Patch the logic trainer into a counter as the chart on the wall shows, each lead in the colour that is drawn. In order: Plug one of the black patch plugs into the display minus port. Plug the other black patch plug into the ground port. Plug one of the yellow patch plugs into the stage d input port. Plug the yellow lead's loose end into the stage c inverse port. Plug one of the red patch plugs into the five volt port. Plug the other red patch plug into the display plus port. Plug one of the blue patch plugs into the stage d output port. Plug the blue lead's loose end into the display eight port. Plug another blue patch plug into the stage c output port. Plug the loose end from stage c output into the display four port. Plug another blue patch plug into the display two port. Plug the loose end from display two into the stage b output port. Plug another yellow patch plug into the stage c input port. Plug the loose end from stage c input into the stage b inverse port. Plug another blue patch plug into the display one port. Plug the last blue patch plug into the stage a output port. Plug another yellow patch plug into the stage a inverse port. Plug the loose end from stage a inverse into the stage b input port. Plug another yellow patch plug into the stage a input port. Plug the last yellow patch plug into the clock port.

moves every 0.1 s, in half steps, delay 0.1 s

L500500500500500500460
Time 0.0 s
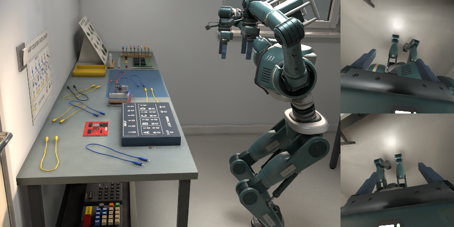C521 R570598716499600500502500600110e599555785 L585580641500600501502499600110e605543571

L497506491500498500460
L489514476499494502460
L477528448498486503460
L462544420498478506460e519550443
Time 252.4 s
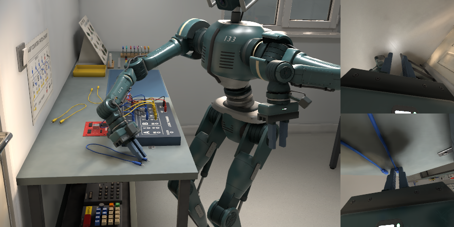C521 R481653537561571464550500586010e466594627 L581614487507598484409500460026e649571517

R502402508503496507500
R502382518511492517500
R502380533517486528500
R503392550523480544500
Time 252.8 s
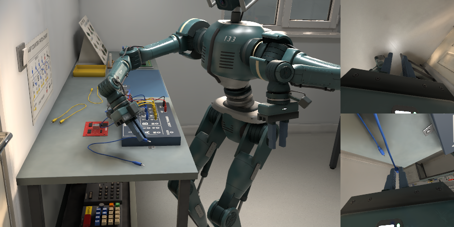C521 R481631541554579472546500589010e459580630 L581614487507598484409500460026e649571517

R504410563525474557500
R503438572525472564500
R501462575524472569500
R498482575521472569500
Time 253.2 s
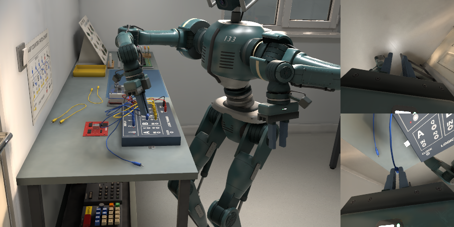C521 R481616555517598494528501596010e458558632 L581614487507598484409500460026e649571517

R499490574518470570500e516426498
R498498571513470571500e521430494
R498500568510472572500
R497510563505472573500
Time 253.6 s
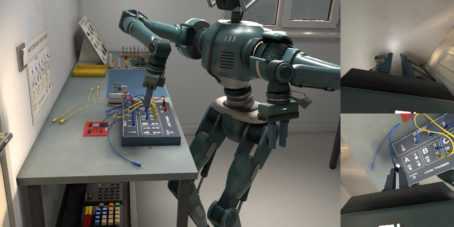C521 R481615569467594502507500600010e462544631 L581614487507598484409500460026e648571517

R498522554501472570500
R497556537500476558500
R493594517498484539500
R473600504498492521500
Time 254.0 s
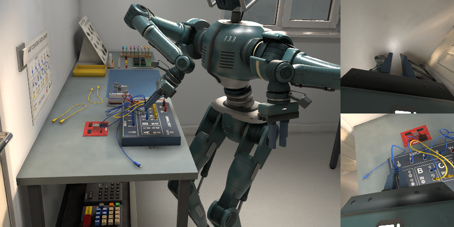C521 R481626577432573493490500599010e469544620 L581614487507598484409500460026e649571517

R448572495
R443538491
R456516495
R478504497
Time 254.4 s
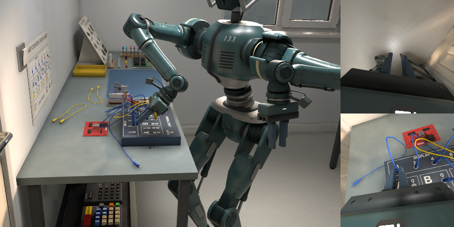C521 R471636576430571492489500599010e466550621 L581614487507598484408500460026e649571517

R491500499
hold
hold
hold
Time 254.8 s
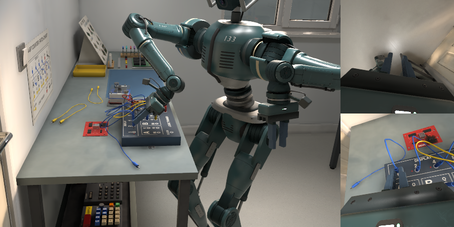C521 R470636576430571492489500599010e466550621 L581614487507598484409500460026e649571517

hold
hold
R502506501
R502514501
R502518501
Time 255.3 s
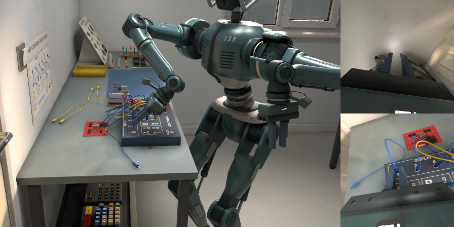C521 R470637576430571492489500599010e466551621 L581614487507598484409500460026e649571517

R500516500
R500514500
R500514500
hold
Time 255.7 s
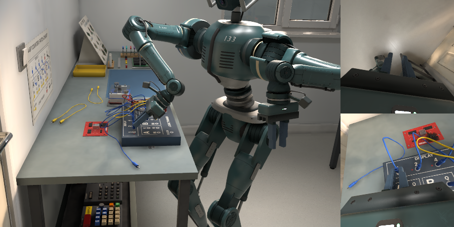C521 R470640576430571492489500599010e466553620 L581614487507598484409500460026e649571517

hold
hold
hold
R500502500
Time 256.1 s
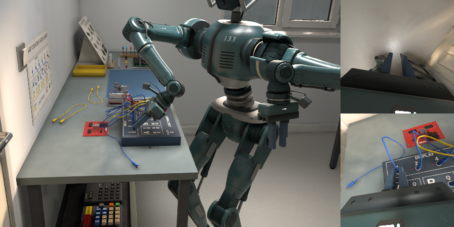C521 R470641576430571492489500599010e466553620 L581614487507598484409500460026e649571517

R500506500
R500510500
R500512500
R502514501
R502516501
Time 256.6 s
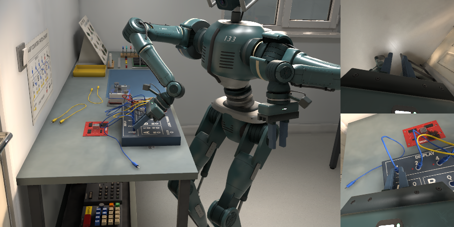C521 R470642576429570492489500599010e466554619 L581614487507598484409500460026e649571517

R503518499
R503520499
R503520499
R503524499
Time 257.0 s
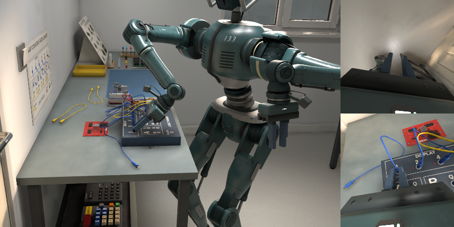C521 R470643576428569492489500599010e467556618 L581614487507598484408500460026e648570517

R504528501
R498502499501500498500
R500500500502498494500
hold
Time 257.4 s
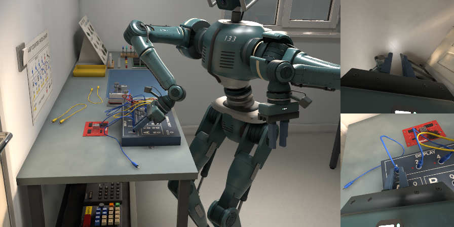C521 R470644576429570493489499599010e467556618 L581615487507599484409500460026e649571517

R501500498498500499500
hold
hold
R501500498499498497516
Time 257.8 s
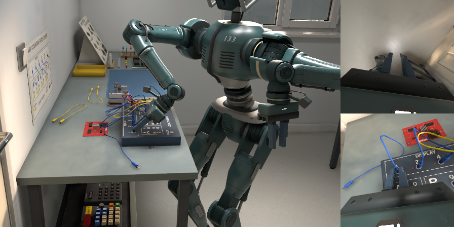C521 R470644576429570492489500599010e467556618 L581614487507598484409500460026e649571517

R503500499
hold
hold
R500498500
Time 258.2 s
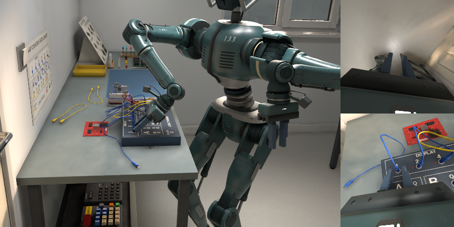C521 R470644576430571492488500599026e466555619 L581614487507598484409500460026e649571517

R511488502
R526472505
R549446506499502497500
R563424503501508491500
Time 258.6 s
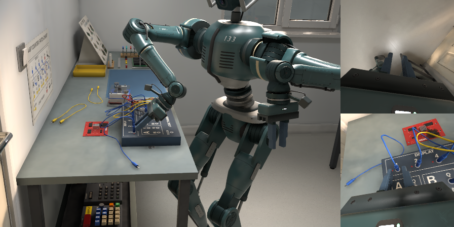C521 R474640577430571492488500599026e468552618 L581614487507598484409500460026e649571517

R548418489503520471500
R521422468502532451500
R500440452498540438500
R496464445494540436500
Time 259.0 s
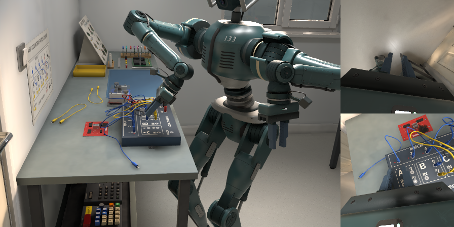C521 R482623573449586502505500600026e464546625 L581614487507598484409500460026e649571517

R495484439489540437500
R493492435483540438500
R491496434479540441500
R490500431477542441500
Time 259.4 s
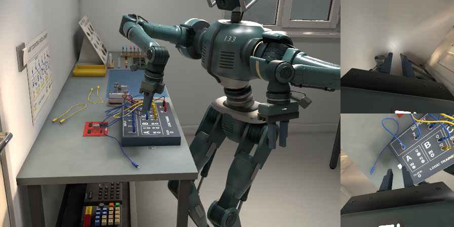C521 R480620560492600503534500594026e460555629 L581614487507598484409500460026e649571517

R490506428472542445500
R488512427468540447500
R488524425462540448500
R486542423460540452500
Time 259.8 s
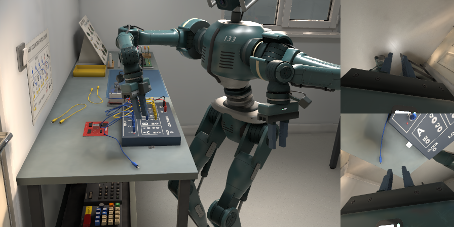C521 R477622544533591475563499578026e457568632 L581614487507598484409500460026e649571517

R484572430462538460500
R484596441467532471500
R490600460476522482500
R498590474483512489500
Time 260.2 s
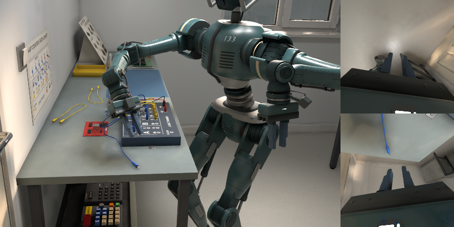C521 R474637532543575449578498563026e459588634 L581614487507598484409500460026e649571517

R502564487
R502540497497502498500
R501516498
hold
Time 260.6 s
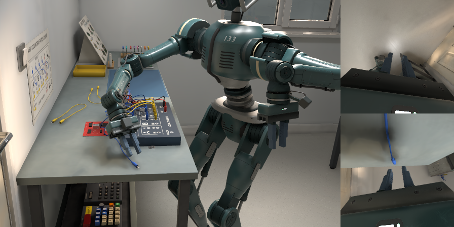C521 R474649530543570443580499560026e462595634 L581614487507598484409500460026e649571517

hold
R502500501
hold
hold
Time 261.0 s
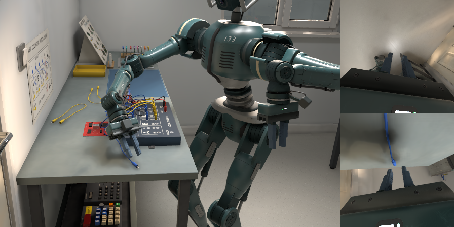C521 R474649530543570443580499560026e462595634 L581614487507598484409500460026e649571517

hold
R499502497499502502500
R499504494499504502500
R498508492502504501500
R499508490502506501500
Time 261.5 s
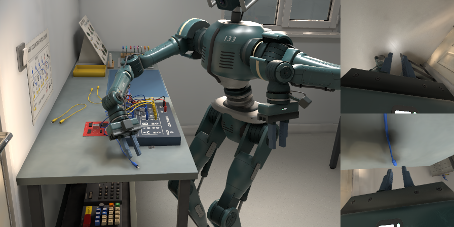C521 R474650529542570442581499558026e462595633 L581614487507598484409500460026e649571517

R501508488501506503500
R499508490499506502500
R500510493
R499512497
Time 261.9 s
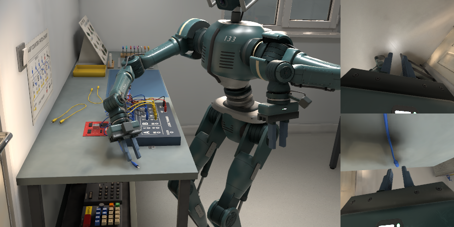C521 R474652527539571441584500555026e463595632 L581614487507598484409500460026e649571517

R500512500
R499510502
R500512500
R500512500
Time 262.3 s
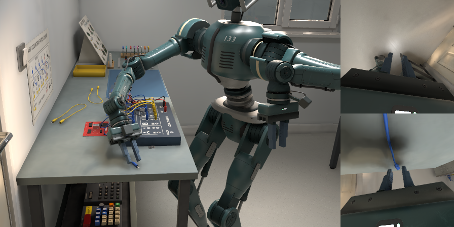C521 R474654527539571441584500555026e464596632 L581614487507598484409500460026e649571517

R500512500
R500512500
R500512500
R500500500
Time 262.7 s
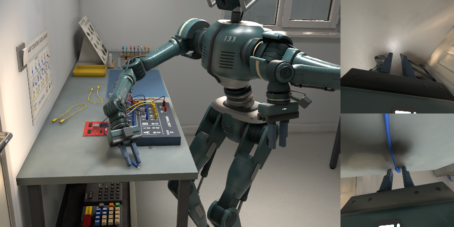C521 R474656527539570440584500555026e465598631 L581614487507598484409500460026e649571517

hold
hold
hold
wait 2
R500500500500500500474
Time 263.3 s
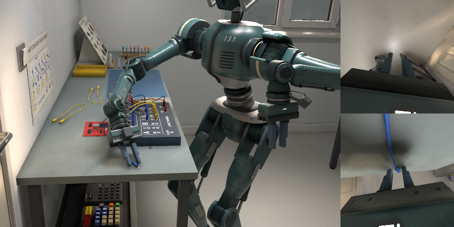C521 R474656527539571441584500555026e465597631 L581614487507598484409500460026e649571517

hold
hold
hold
hold
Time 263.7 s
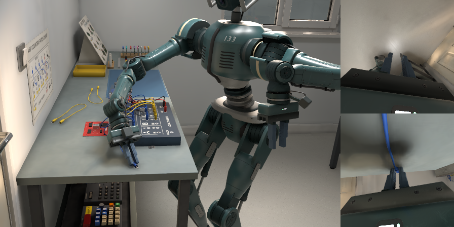C521 R474656527539571441584500555010e464597631 L581614487507598484409500460026e649571517

R500486500
R502468501
R503432507503498502500
R506400513508494506500
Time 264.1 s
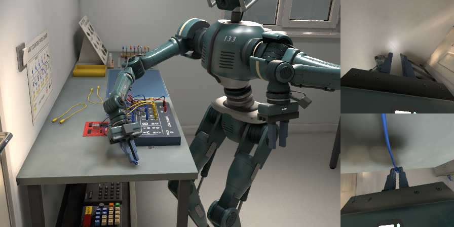C521 R474649528539571441583500555010e462594633 L581614487507598484409500460026e649571517

R512378529518488512500
R521380548527482520500
R528392569539474531500
R533410587547466541500
